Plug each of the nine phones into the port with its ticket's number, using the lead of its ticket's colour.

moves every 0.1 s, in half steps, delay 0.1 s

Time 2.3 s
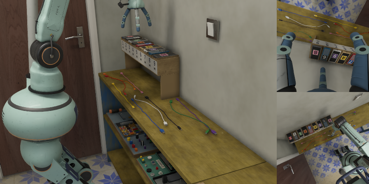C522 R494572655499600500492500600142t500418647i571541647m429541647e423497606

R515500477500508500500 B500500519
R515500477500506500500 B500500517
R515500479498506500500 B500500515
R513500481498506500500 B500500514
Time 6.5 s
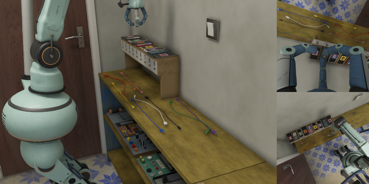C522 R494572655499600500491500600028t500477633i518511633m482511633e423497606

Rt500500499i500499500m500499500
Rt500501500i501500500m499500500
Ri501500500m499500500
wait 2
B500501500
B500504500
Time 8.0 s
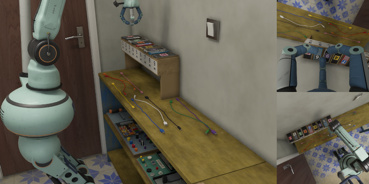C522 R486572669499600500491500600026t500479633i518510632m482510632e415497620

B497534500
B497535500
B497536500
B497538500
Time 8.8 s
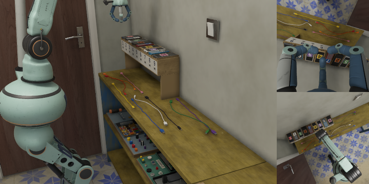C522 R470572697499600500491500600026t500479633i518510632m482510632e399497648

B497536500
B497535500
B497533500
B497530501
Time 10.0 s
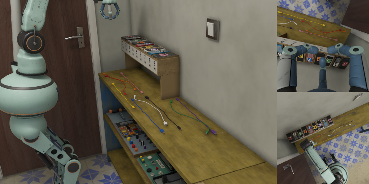C522 R455572723499600500491500600026t500479633i518510632m482510632e384497674

hold
hold
hold
R500492500
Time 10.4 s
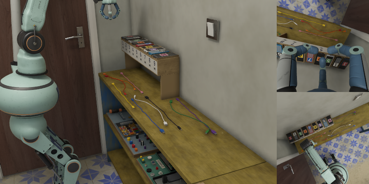C522 R455572723499600500491500600026t500479633i518510632m482510632e384497674

R500486500500502498500
R500486500498504494500
R498492500495504490500
R496502500495508484500
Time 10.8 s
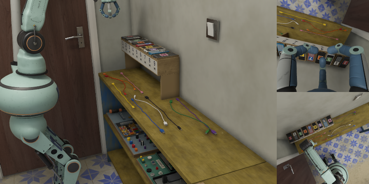C522 R455570723503600498493502600026t500479633i518510632m482510632e382497674

R498512498495510480500
R498530498492512474500
R498548498494512468500
R496558498498510468500
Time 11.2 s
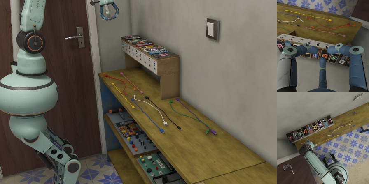C522 R455576723521598492502508600026t500479633i518510632m482510632e377495672

R496562498502508468500
R496564496506508470500
R496566496510506471500
R496566496517504477500
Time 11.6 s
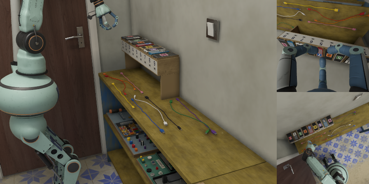C522 R455590722542590494509503600026t500479633i518510632m482510632e374494670

R498566496519502483500
R498566494523502488500
R498566494526502494500
R500560496528502500500
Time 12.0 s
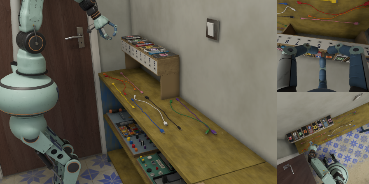C522 R454604721551586507511485598026t500479633i518510632m482510632e375494670

R500556496530500506500
R500552494533500510500
R500550494533500512500
R502546496533500514500
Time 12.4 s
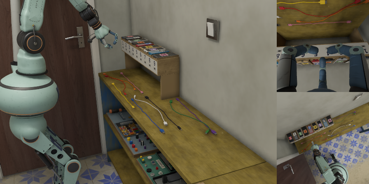C522 R454616721545585527513464592026t500479633i518510632m482510632e380495671

R502544496531500516500
R500546496529504518500
R500548496526506522500
R502550496520508525500
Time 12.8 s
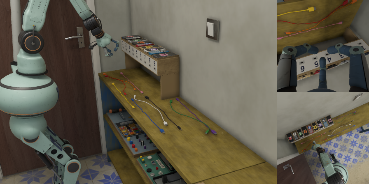C522 R454625720535583544522447582026t500479633i518510632m482510632e390499673

R502554496516508527500
R502556496512508529500
R502556496510510531500
R504556496508510534500
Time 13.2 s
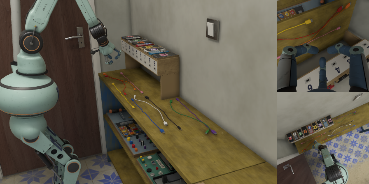C522 R454637720520584551539446574026t500479633i518510632m482510632e403507675

R504558496506508534500
R502558496502508534500
R502558498500508536500
R504554498500506534500
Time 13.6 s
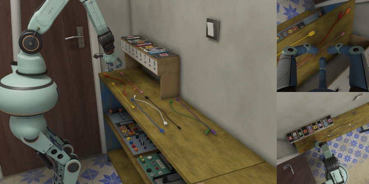C522 R454650719501585552556456570026t500479633i518510632m482510632e417517677

R502552498498504530500
R502544498496504526500
R502536498495502520500
R502524498497502514500
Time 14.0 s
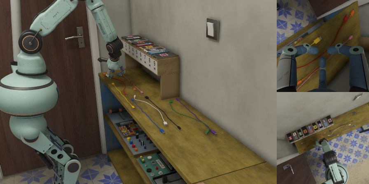C522 R454660718485585551566470569026t500479633i518510632m482510632e426528678

R500516500499502508500
R500508500498500504500
hold
hold
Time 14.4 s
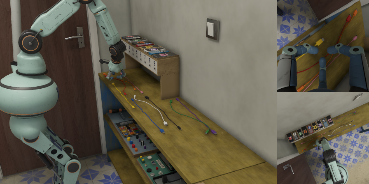C522 R453662718482585550567474569026t500479633i518510632m482510632e428530678

hold
R498504502
R496510506
R491518511
R489524513
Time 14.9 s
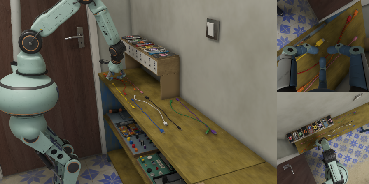C522 R453664719482585550567474569026t500479633i518510632m482510632e428531679

R487530515
R487532515500498500500
R487528513
R489526511
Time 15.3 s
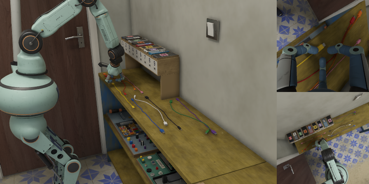C522 R450670722481585549566474570026t500479633i518510632m482510632e430536682

R494520506
R498514502
R500508500
hold
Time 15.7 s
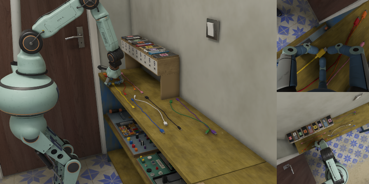C522 R449674723481585549566474570026t500479633i518510632m482510632e432538684

hold
R500500500
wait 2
R500502500
R500504500
hold
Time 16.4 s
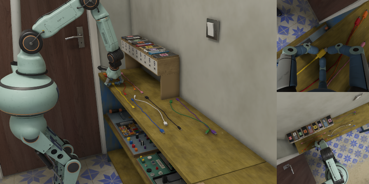C522 R449674723481585549566474570026t500479632i518510632m482510632e432539684

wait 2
R502502502t500504500i496498500m504498500
R504502506
Rt500504500i496498500
R500502502t500504500i496498500m504498500
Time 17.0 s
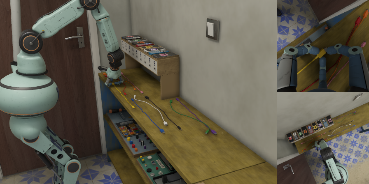C522 R449675724481585549567474570019t500483632i515509632m485509632e432539684

R500504500i496498500
Rt500499500i496498500m499500500
Ri496498500
Ri496498500
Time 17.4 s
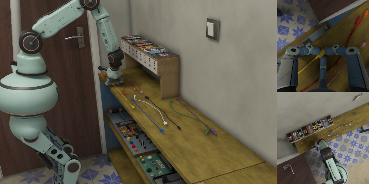C522 R449675724481585549567474570014t500484632i511506632m486509633e432539684

Ri496498500
Ri496498500
Ri496497500
Rt500501500i499499499m501499500
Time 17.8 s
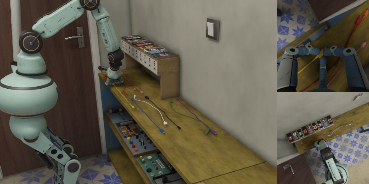C522 R449675724481585549567474570012t500483632i506504633m485509632e432539684

Rt500503499i497498497m504497498
hold
R500502500t500504499i497498498m504497498
R500500500
R500496500
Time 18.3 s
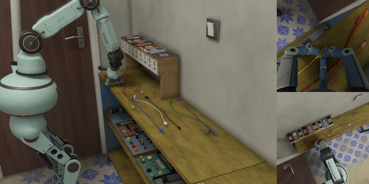C522 R449675724481585549567474570008t500485632i503502630m487509632e432539684

R500488504502502500500t500503498
R500482506500506500500t500502498i501501501m502496498
R501482512500512500500
R499484518500518500500t500502499
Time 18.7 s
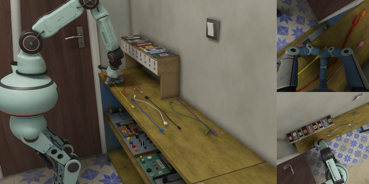C522 R449672725483585550569474568008t500485632i503502630m487509633e430536684

R500488526500524500500
R502490534500530500500
R500494536502534500500
R500498536502536500500
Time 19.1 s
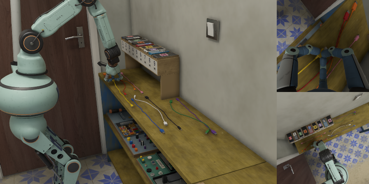C522 R450670731493585552581474553008t500484633i504502630m486509633e427534688

R500500536500534500500
R500500536500534500500
R500500536500534500500
R500498534500532500500
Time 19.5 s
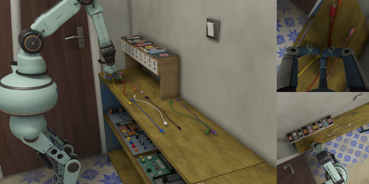C522 R450670739506585552592474531008t500484633i504502631m486509633e423533694

R502498532502532498500
R502500532502530498500
R500500532500530500500
R500500532500530500500
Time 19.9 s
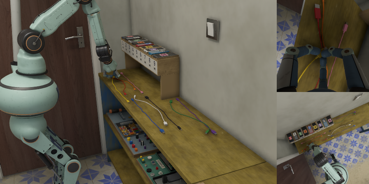C522 R451670746519585550596473509008t500484633i504502631m486509633e419532700

R502500530500528500500
R502500528500528500500
R502498528500526500500
R502498528502526500500
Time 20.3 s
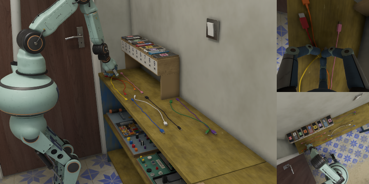C522 R451670752529585544596474489008t500484633i504502631m486509633e415533706

R502500528502526500500
R500500526500524500500m501497498
R500500524500524500500
R502500524500524500500
